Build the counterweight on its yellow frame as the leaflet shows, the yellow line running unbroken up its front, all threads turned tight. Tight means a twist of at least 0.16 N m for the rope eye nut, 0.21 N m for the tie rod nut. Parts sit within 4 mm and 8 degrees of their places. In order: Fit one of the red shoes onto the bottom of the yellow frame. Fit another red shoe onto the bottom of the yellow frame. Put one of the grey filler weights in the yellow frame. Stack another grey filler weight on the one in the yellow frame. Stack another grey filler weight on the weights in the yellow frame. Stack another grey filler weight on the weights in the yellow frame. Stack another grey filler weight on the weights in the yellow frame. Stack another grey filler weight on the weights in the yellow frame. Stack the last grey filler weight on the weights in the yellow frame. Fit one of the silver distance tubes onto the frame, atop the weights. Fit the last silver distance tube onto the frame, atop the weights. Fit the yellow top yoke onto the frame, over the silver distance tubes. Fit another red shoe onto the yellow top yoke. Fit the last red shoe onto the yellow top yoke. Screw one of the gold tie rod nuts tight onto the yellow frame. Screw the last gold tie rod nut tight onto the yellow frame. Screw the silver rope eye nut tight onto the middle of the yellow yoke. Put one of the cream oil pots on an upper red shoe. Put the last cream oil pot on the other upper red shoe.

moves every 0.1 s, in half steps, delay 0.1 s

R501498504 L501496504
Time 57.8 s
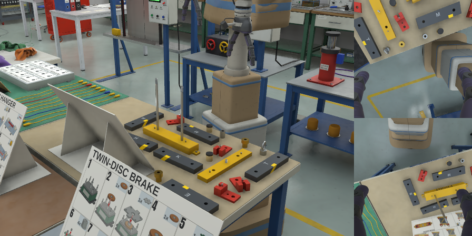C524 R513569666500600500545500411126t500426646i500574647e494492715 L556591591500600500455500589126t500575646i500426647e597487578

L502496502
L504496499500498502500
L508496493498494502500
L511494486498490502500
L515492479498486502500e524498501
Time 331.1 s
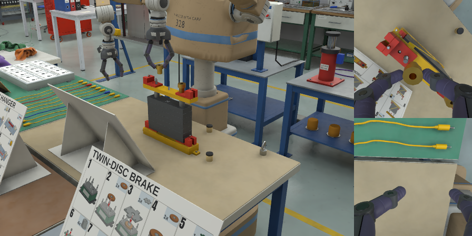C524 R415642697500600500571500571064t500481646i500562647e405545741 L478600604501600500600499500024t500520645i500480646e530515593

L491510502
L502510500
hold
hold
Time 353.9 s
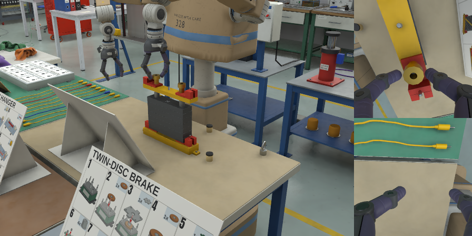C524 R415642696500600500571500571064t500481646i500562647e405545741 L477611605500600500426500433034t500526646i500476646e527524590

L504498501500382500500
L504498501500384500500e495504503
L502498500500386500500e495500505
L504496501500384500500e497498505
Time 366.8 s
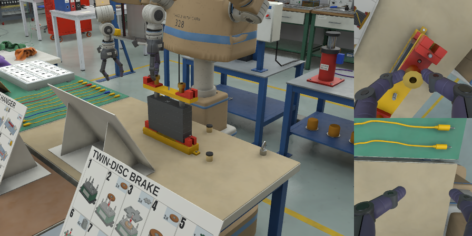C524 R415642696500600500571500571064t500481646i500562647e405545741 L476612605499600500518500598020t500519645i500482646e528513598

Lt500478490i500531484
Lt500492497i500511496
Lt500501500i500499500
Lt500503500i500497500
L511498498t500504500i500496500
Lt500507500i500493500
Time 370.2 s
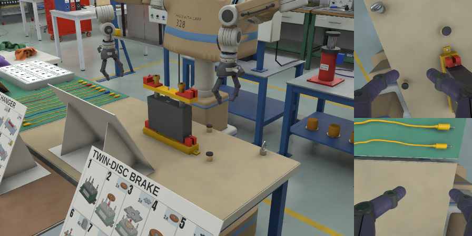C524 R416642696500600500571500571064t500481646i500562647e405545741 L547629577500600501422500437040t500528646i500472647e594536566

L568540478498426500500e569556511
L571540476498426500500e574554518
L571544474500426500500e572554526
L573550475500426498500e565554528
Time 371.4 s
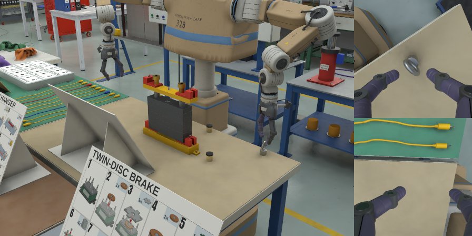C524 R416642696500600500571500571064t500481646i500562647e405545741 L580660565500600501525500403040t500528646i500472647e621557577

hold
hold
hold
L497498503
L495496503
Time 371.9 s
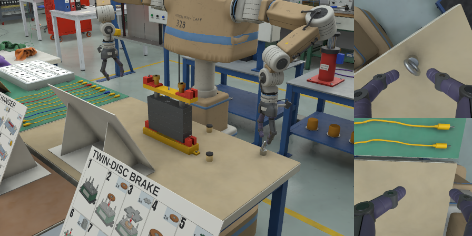C524 R416642696500600500571500571064t500481646i500562647e405545741 L579660565500600500525500403040t500528646i500472647e621557577

L497496503
hold
hold
L502520502t500503500i500497500
L502544502500498500500t500508500i500493500
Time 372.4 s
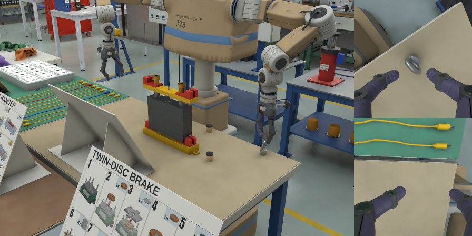C524 R416642696500600500571500571064t500481646i500562647e405545741 L579660565500600500525500403040t500528646i500472647e620557576

L502550502i500493500e475514484
L502544502e482518490
L502534502e485518493
L502524502
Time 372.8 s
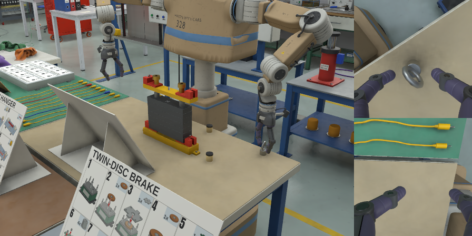C524 R416642696500600500571500571064t500481646i500562647e405545741 L579671565500600501526500403054t500536646i500465647e615560573

L500512502
hold
hold
hold
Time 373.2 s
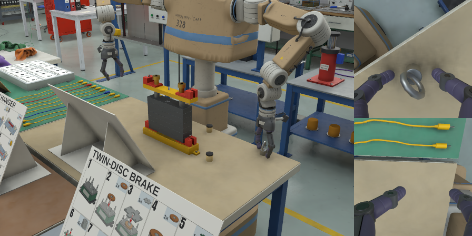C524 R416642696500600500571500571064t500481646i500562647e405545741 L579674565500600500526500403054t500536646i500465646e614561573

Lt500496500i500505500
hold
Lt500496500i500505500
Lt500496500i500505500
Lt500496500i500505500
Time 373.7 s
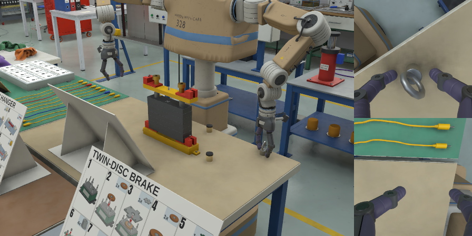C524 R416642696500600500571500571064t500481646i500562647e405545741 L579674565500600500526500403044t500531646i500470647e614561573

Lt500496500i500505500
Lt500496500i500505500
Lt500496500i500505500
Lt500496500i500505500
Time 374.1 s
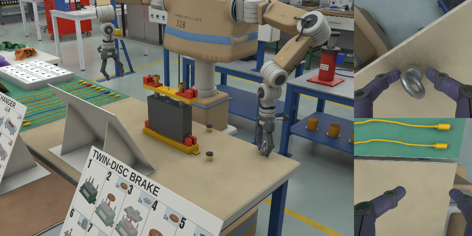C524 R416642696500600500571500571064t500481646i500562647e405545741 L579674565500600500526500403033t500526646i500476647e614561573

Lt500496500i500505500
Lt500496500i500505500
Lt500496500i500505500
L502498502t500496500i500501500
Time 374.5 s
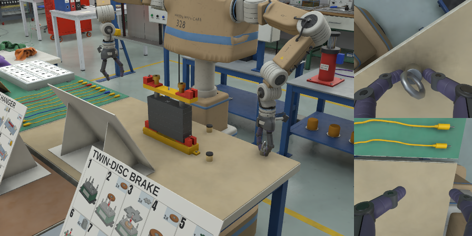C524 R416642696500600500571500571064t500481646i500562647e405545741 L579674565500600500526500403023t500521646i500481647e614561573

Lt500498500i500504499
Lt500493497i500513495
Lt500487495i500522491
Lt500485494i500524489
Lt500484494i500524490
Li500523490
hold
Lt500489496i500516494
L500486502t500494498i500510497
L500468502
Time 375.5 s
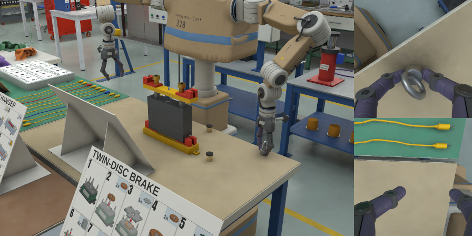C524 R416642696500600500571500571064t500481646i500562647e405545741 L579674565500600500526500403021t500520645i500483646e614561573

L495454503
L488452508t500493498
L470446516500494500500t500491497i500513495
L445436525500486500500t500489496i500516494
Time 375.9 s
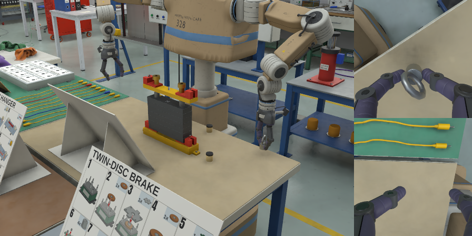C524 R416642696500600500571500571064t500481646i500562647e405545741 L578665566500600500526500404021t500520646i500482647e618559575

L427424535500476498500t500488496i500518493
L417422542502468498500t500486495i500520492
L413422543502460498500t500485494i500522490
L411422544502454500500t500484494i500523490
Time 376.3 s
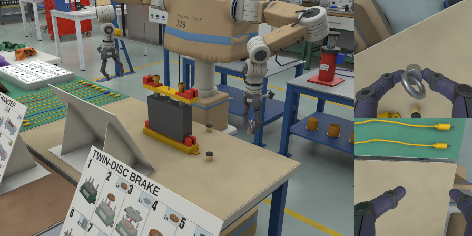C524 R416642696500600500571500571064t500481646i500562647e405545741 L562650573500600500544500410020t500520646i500483646e607555569

L406424545502450500500e395446465
L406426545502448500500e383426475
L407428541500448498500e382420487
L406428539502448498500e387430502
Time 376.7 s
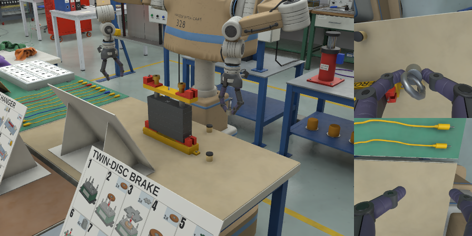C524 R416642696500600500571500571064t500481646i500562647e405545741 L543635581499600500573500432020t500519646i500483646e585542563

L400428538502446500500e390424515
L400434536502448500500e398432525
L399436531502450500500e405448531
L396438529502452500500e411462534
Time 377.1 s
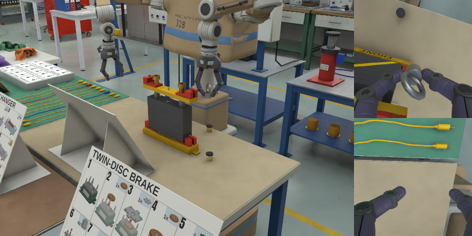C524 R416642696500600500571500571064t500481646i500562647e405545741 L521620589500600500593500464020t500519646i500483646e563528568

L395446522502456502500e415460543
L395454514500462502500e418462550
L407464506500472502500e427476546
L424478502500482502500
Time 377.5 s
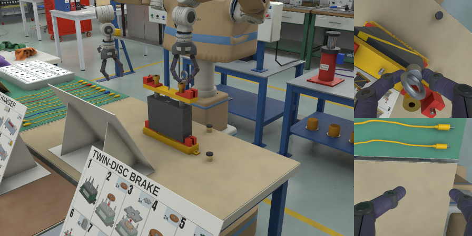C524 R416642696500600500571500571064t500481646i500562647e405545741 L499610593500600500600500494020t500519645i500483646e546521578

L451494498500490502500
L477508495
L495510497
L502506498
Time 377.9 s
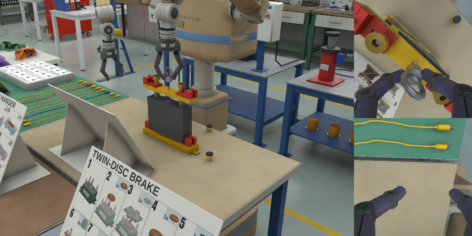C524 R415642696500600500571500571064t500481646i500562647e405545741 L489610592500600500600500500020t500519646i500483646e540522580

hold
L504498501
hold
hold
hold
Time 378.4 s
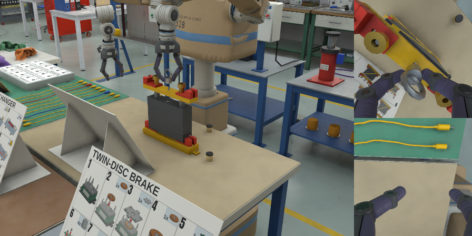C524 R415642696500600500571500571064t500481646i500562647e405545741 L489610592500600500600500500020t500519646i500483646e540522580

L506498499
L508498500
L506498499
hold
hold
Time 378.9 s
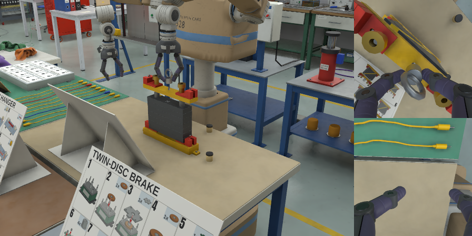C524 R416642696500600500571500571064t500481646i500562647e405545741 L490611592500600500600500500020t500519646i500483646e540522580

L504504501502500502500
L504512501
L504516501502500502500
L504516501
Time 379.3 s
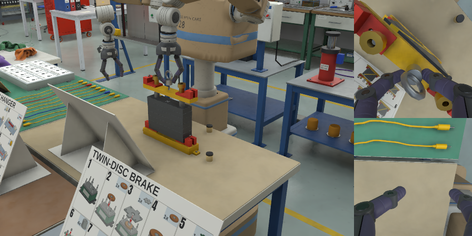C524 R415642696500600500571500571064t500481646i500562647e405545741 L490613592498600501600502500020t500519646i500483646e540524579

L504516501
L504514501
L504508501500502502500
L504502501500508502500
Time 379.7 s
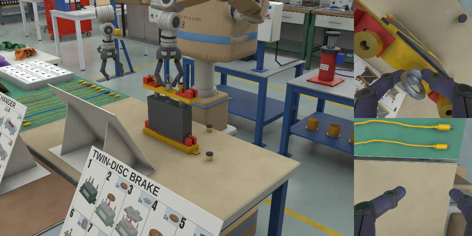C524 R415642696500600500571500571064t500481646i500562647e405545741 L490617592498600501600502500020t500519645i500483646e540526578

L504498501500532500500
L504498501500560500500
L504498501500586500500e496484511
L504498501500602500500
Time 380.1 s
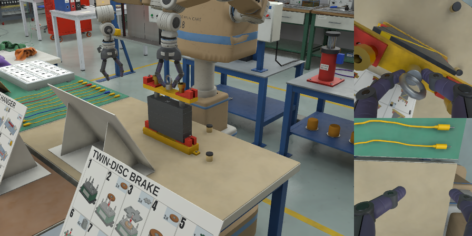C524 R416642696500600500571500571064t500481646i500562647e405545741 L490617592499600502592502461019t500519645i500483646e540524579

L504498501500612500500
L502498498500612502500
L504498499500614502500e492480519
L504498501500614500500
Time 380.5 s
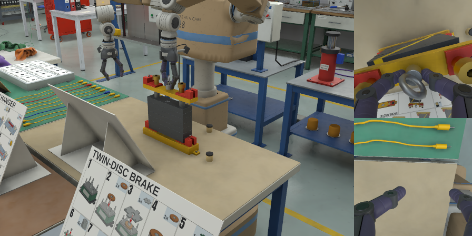C524 R416642696500600500571500571064t500481646i500562647e405545741 L490617592500600502533502406019t500519645i500483646e539520582

L504498501500612500500
L502498500500614500500e492496509
L504498501500614500500e491506502
L504498499500616500500
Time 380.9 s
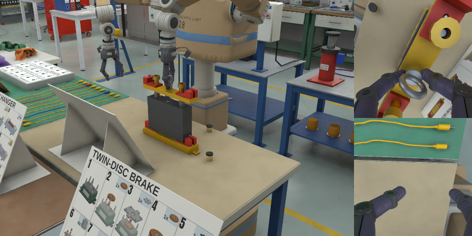C524 R415642696500600500571500571064t500481646i500562647e405545741 L490617592502600501454502411019t500519645i500484646e538519584

L504498499500614500500e495502503
L504498499500614500500
L504498499500612500500e495500503
L504498499500614502500e496502501
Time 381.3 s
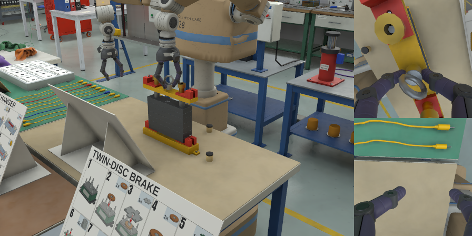C524 R415642696500600500571500571064t500481646i500562647e405545741 L490617592503600500403502475019t500519645i500484646e537518585

L504498499500612502500
L504498499500616500500e498502500
L502498500500616500500
L502498500500614500500e499506496
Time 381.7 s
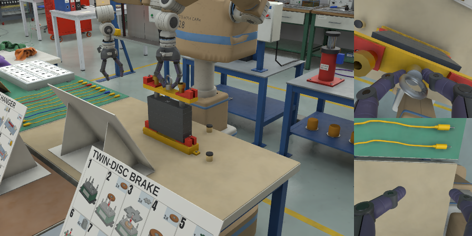C524 R415642696500600500571500571064t500481646i500562647e405545741 L490617592501600498416502554019t500519646i500484646e537518585

L504498501500614500500
L504498501500616500500e501506496
L502498500500616502500
L502498500500614502500
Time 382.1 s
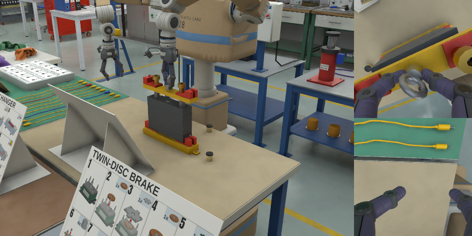C524 R415642696500600500571500571064t500481646i500562647e405545741 L489617592499600498483502599018t500519646i500484646e538518584

L504498501500614500500
L504498501500604500500
L502498500500568500500
hold
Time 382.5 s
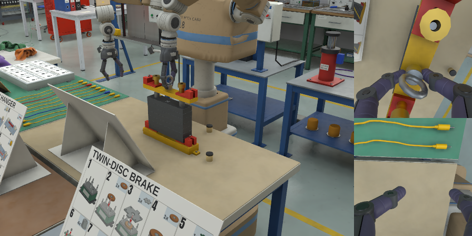C524 R415642696500600500571500571064t500481646i500562647e405545741 L489617592498600499551502586018t500519645i500484646e538515586

hold
hold
L504496501500502498500t500492497i500511496
L506496501503504497500t500499500i500501500
Lt500502500i500498500
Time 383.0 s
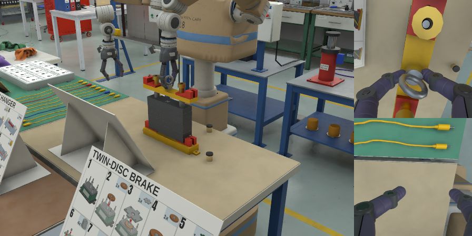C524 R415642696500600500571500571064t500481646i500562647e405545741 L489617592499600499553501585019t500519646i500483646e538515587

L506496501500496498500t500504500i500497500
L504496501500472500500t500504500i500497500
L504498501500442500500t500502500
L504498501500412500500
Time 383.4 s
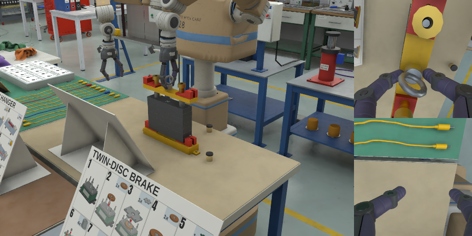C524 R416642696500600500571500571064t500481646i500562647e405545741 L490617592500600500542500591027t500523646i500479647e538516586

L502498498500392500500t500499500
L502498498500382500500
L504498501500380500500i500498500
L504498501500382500500t500501500e498516491
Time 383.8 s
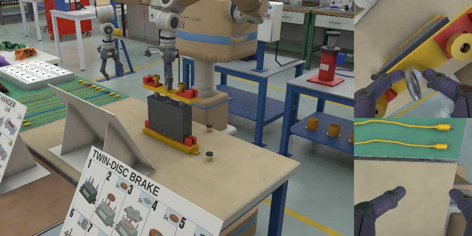C524 R415642696500600500571500571064t500481646i500562647e405545741 L490617592500600500465500594027t500523646i500479647e538520582

L504498501500382500500
L504498501500382500500
L504498499500382500500
L504498499500380500500
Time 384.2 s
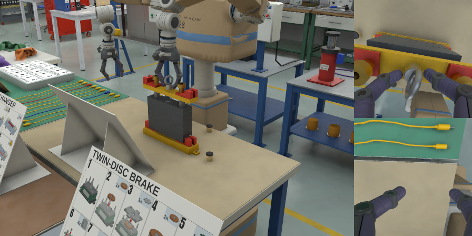C524 R415642696500600500571500571064t500481646i500562647e405545741 L490617592500600501410500544030t500524646i500477647e539523581

L504498501500382500500
L504498501500382500500
L504498501500382500500e494510499
L504498501500382500500e495498505
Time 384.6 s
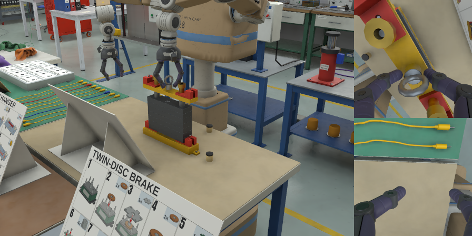C524 R415642696500600500571500571064t500481646i500562647e405545741 L490617592500600500413500450030t500524646i500477647e539528578

L504498501500382500500
L504498501500380500500e495502503
L502498500500380500500e495500503
L502498500500380500500e495500503
